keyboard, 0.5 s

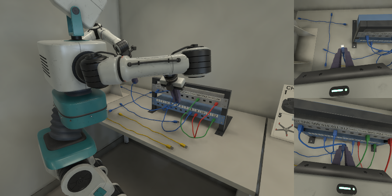R 179 363 897, 30 86 40, 80 0 -60, 13. L -80 290 1057, 22 87 45, 90 0 -44, 13. Base. Camera 530, 0 36 93, 100 0 0

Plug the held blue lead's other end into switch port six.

R> a4 r71 s7 x13 L> x13
